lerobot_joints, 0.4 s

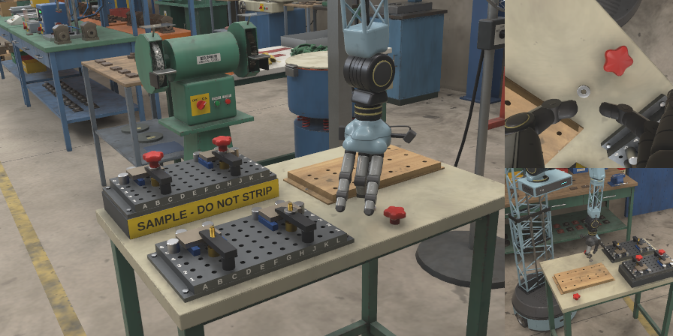R joints -15 67 -6 117 -58 -6 -35, 547 85 45, 0 0 -100, -28 96 0, 32, tips 0 -29 158, 30 124 157, 0 26 160, -30 125 157. Torso joints 840. Camera -29 1169 570, 60 -72 -35, -78 -63 -6
{"j1.pos": -15.0, "j2.pos": 66.7, "j3.pos": -5.5, "j4.pos": 116.5, "j5.pos": -58.2, "j6.pos": -6.3, "j7.pos": -35.4, "grip.pos": 21, "thumb_x.pos": 0.0, "thumb_y.pos": -29.2, "thumb_z.pos": 157.6, "index_x.pos": 30.3, "index_y.pos": 124.4, "index_z.pos": 157.3, "middle_x.pos": 0.0, "middle_y.pos": 26.4, "middle_z.pos": 160.3, "ring_x.pos": -30.3, "ring_y.pos": 124.6, "ring_z.pos": 156.8, "t1.pos": 840.4}

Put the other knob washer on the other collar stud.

{"j1.pos": -17.0, "j2.pos": 69.1, "j3.pos": -8.7, "j4.pos": 115.9, "j5.pos": -57.2, "j6.pos": -9.4, "j7.pos": -36.5, "grip.pos": 21, "thumb_x.pos": 0.0, "thumb_y.pos": -29.5, "thumb_z.pos": 157.6, "index_x.pos": 30.3, "index_y.pos": 123.7, "index_z.pos": 157.4, "middle_x.pos": 0.0, "middle_y.pos": 26.5, "middle_z.pos": 160.4, "ring_x.pos": -30.3, "ring_y.pos": 124.7, "ring_z.pos": 156.7, "t1.pos": 840.4}
